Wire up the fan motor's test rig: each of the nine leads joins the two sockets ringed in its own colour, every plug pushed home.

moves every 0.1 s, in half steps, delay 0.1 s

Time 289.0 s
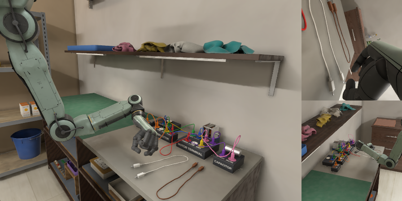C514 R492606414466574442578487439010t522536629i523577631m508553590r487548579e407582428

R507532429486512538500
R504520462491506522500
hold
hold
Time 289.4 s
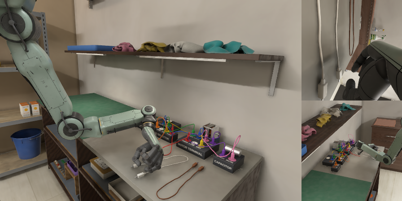C514 R492611401446557439575501434010t522536629i523577631m508553590r487548579e417579427

hold
R500522500501500497500
R500544500503500496500
R498542501501500497500
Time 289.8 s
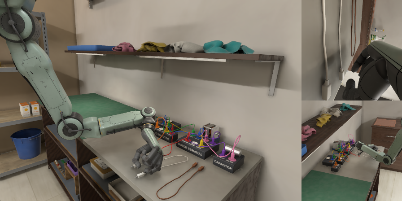C514 R492614401447558439575500434010t522536629i523577631m508553590r487548579e417579427

R498528501t500501500i500498499
R500514500t500504500i501494499
R500504500
hold
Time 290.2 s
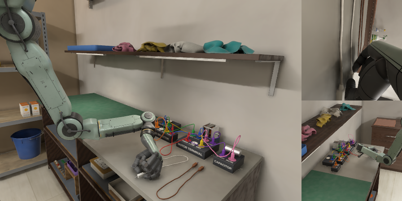C514 R492619401447559439575499434007t522538629i524575630m508553590r487548579e417579427

Rt500502500i500495500
hold
Ri501495500
Rt500503500i501495500
Ri501495500
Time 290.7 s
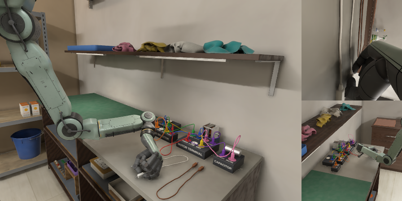C514 R492619401447559439575499434002t522540629i524571631m508553590r487548579e417579427

Rt500501499i500498499
Rt501504497i501495497m500500497r500501498
Rt502508495i502491494m500499496r500500496
Rt502509496
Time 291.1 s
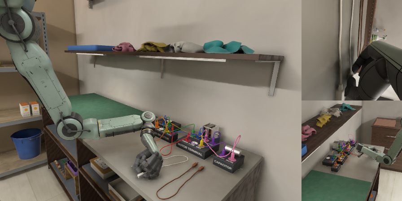C514 R492619401447559439575499434001t522541628i524570631m508553589r486548579e417579427

Rt501509496i501491496m500500496r500500497
Rm500500496r500500497
Rm500500496r500500497
Ri502491496m500500496r500501497
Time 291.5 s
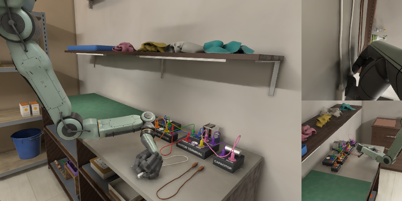C514 R492619401447559439575499434000t522542628i524569630m508552584r486549575e416579427

R501498502501500497500t502511495i502489495m500500496r500501497
R508474507505500484500t502513494i502488494m500500496r500501497
R518448518511500468500t502512494i502489494m500500497r500501497
R534434532519504453500t501508497i501493497m500501497r500501497
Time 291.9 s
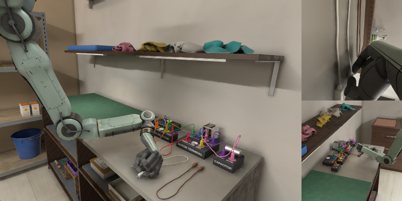C514 R493617402451563440575496434000t522542628i524568630m508552579r486549571e415580427

R549434545523508444500t502509496i502492496r500501498
R559444551526512440500t502510495i502491495m500502499r500502498
R564454551529516441500t502512494i502489494
R564460553532518444500t503513493i502488493
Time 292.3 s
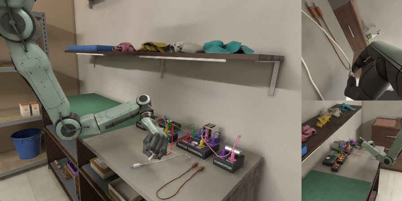C514 R504604412479587455566478428000t522542628i525568630m508553576r486551568e415580428

R563464554536520446500t503512494i502489494
R565470555538524447500t503513493
R569476557539526449500t502514493i502488493
R575480561541528453500t502515493i502486493
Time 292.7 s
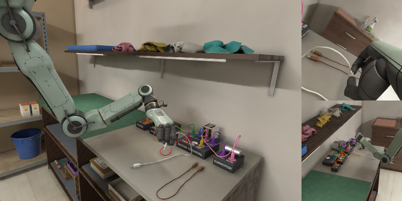C514 R520597425514597481543477413000t522542628i525568630m508554576r486552567e421577431

R579484563544530458500
R583490568543532465500
R584498570539532471500
R576506563530526483500
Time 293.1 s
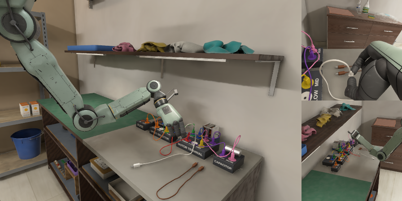C514 R539593440543590504516497401000t521542629i524568631m508554576r486552567e431572436

R564514553521520496500
R554518545513516504500
R538524532505512511500
R529526521498508514500
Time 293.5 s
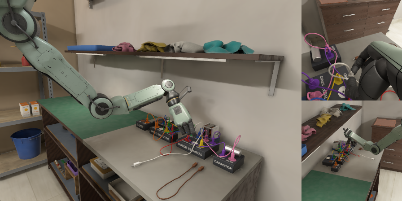C514 R555596453549586511498513401000t521542629i525568631m508554576r486552567e446560444

R520524513496504518500
R511520508493502521500
R504514503494500519500
hold
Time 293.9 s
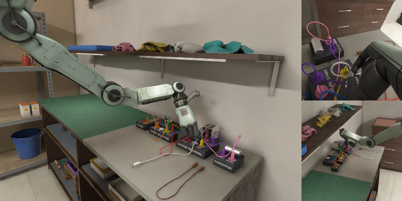C514 R559602456538592506492509401000t521542629i525568631m508554576r486552567e457546449

Rt503514494
Rt502509496i502491496m500500499
Rt502508497i501493497
R500500500497500495500
